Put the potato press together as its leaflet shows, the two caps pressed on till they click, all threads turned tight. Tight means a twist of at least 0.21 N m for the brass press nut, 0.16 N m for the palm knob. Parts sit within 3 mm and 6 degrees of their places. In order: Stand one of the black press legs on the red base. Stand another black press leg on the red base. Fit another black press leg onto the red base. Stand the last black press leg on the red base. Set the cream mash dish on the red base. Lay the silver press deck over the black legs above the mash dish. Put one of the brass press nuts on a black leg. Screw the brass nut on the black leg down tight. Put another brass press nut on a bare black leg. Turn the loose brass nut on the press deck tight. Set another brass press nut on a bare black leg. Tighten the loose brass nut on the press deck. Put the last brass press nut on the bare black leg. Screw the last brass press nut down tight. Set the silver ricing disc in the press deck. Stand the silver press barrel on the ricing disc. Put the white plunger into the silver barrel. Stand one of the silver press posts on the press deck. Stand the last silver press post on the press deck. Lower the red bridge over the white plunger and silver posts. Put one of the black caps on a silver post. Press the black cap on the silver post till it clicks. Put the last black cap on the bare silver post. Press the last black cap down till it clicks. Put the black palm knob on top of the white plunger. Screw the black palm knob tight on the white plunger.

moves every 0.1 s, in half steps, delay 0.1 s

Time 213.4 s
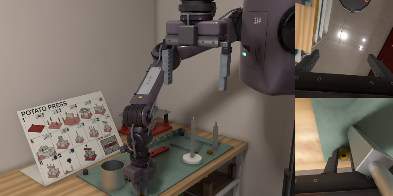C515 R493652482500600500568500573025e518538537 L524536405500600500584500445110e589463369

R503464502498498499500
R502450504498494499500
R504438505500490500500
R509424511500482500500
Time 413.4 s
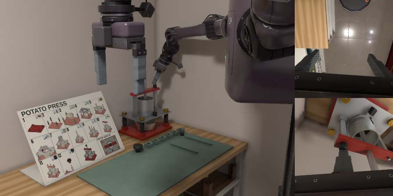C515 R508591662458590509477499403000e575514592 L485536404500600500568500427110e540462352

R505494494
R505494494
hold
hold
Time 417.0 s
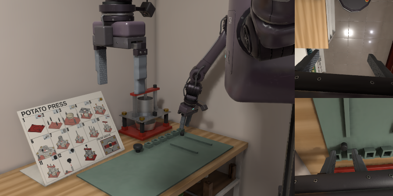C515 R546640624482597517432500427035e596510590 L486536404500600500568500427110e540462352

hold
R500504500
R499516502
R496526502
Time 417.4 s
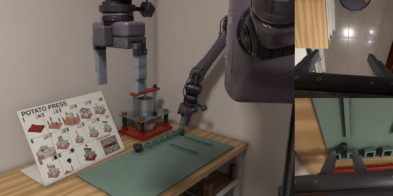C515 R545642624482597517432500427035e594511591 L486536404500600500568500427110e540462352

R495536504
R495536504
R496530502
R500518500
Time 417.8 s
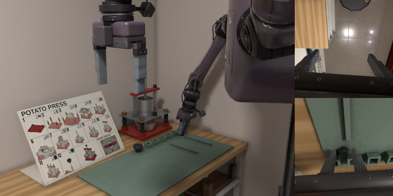C515 R544650625482597517432500427035e586515592 L485536404500600500568500427110e540462352

R500506497
hold
hold
R501498498500500500465
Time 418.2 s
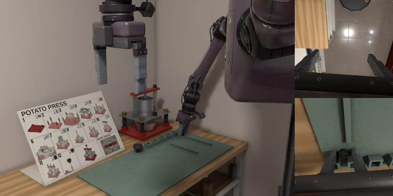C515 R544651625482597517432500427035e585516592 L486536404500600500568500427110e540462352

hold
hold
hold
hold
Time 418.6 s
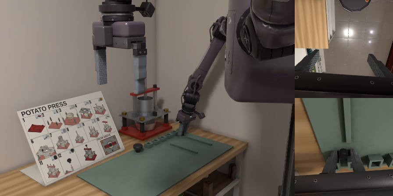C515 R544651625482597517432500427019e584516592 L485536404500600500568500427110e540462352

hold
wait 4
R503496500
hold
hold
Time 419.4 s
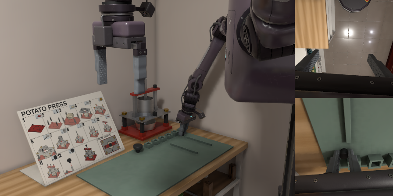C515 R544650626482597517432500427019e585516592 L485536404500600500568500427110e540462352

hold
R501482498
R500466497
R501450498
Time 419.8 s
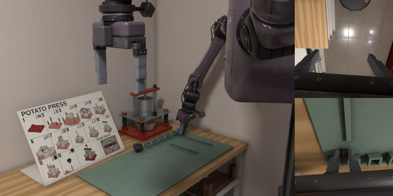C515 R544647626482597517432500427019e588514592 L485536404500600500568500427110e540462352

R501436498500502500500
R496420499500506500500
R491410499500508500500
R486402499498508499500
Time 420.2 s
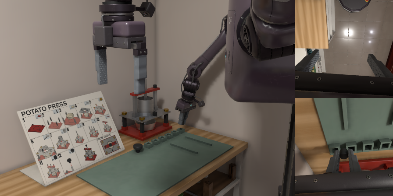C515 R542628626483597517429500430019e600508589 L486536404500600500568500427110e540462352

R479398502498508499500
R469400502500508500500
R460402503500508500500
R450406504500508500500
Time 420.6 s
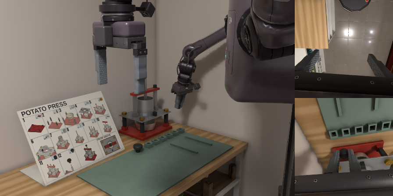C515 R536609627484597518425500433019e607505587 L486536404500600500568500427110e540462352

R439414505500510500500
R428426507501508498500
R418436507501508498500
R408450508500508500500
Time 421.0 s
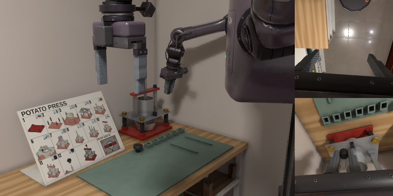C515 R518591629486597519421500439019e598507590 L485536404500600500568500427110e540462352

R404464510500508500500
R401478510500508500500
R400488509500508500500
R408494508502508501500
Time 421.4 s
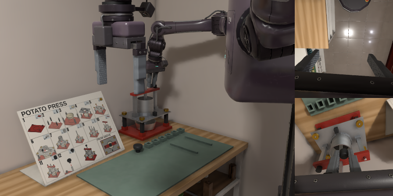C515 R498587631487597519418500443019e576512592 L485536404500600500568500427110e540462352

R418496507502508501500
R439496505
R459496502502502501500
R482496502502502501500
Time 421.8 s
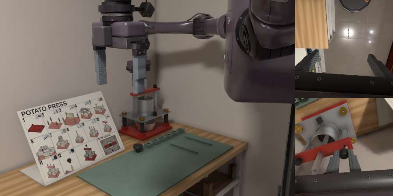C515 R483587633487597520415500447019e560513589 L485536404500600500568500427110e540462352

hold
R504498498
hold
hold
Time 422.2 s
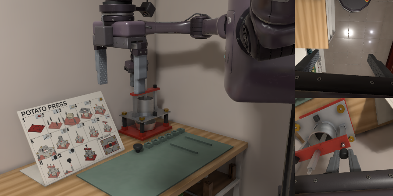C515 R483587633487597520415500447019e559514589 L486536404500600500568500427110e540462352

hold
R501498496
hold
hold
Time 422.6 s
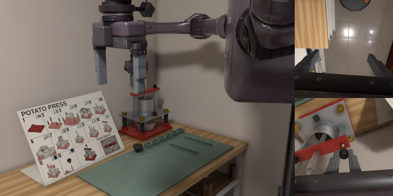C515 R483587633487597520415500447019e559514589 L485536404500600500568500427110e540462352

hold
R504498495
R504502495
R504506498
R504508498
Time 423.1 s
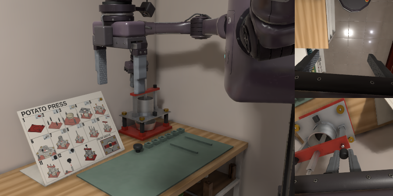C515 R483588633487597520415500447019e559514589 L486536404500600500568500427110e540462352

R505508496
R505508496
R505510496
R504510498
